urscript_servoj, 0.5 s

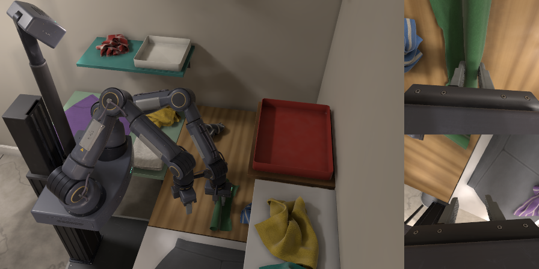R joints -60 65 -83 99 -132 -69 118, 468 -148 1011, 0 0 -100, 53 -85 0, 51. L joints -3 75 16 71 -53 47 -46, 569 46 778, 6 0 -100, -100 6 -6, 23. Torso joints 569. Base. Camera 681 -927 2154, -13 70 -70, 99 16 -2
servoj([-1.0499, 1.1266, -1.4452, 1.7246, -2.3020, -1.1982, 2.0600]) # right
rq_move(138) # right
servoj([-0.0465, 1.3155, 0.2793, 1.2397, -0.9250, 0.8146, -0.7989]) # left
rq_move(201) # left
set_torso([0.569])
set_base([0.000, 0.000, 0.0000])

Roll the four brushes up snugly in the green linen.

servoj([-0.0485, 1.2979, 0.2839, 1.2495, -0.9191, 0.8248, -0.8008]) # left
rq_move(208) # left
set_base([0.000, 0.000, 0.0001])
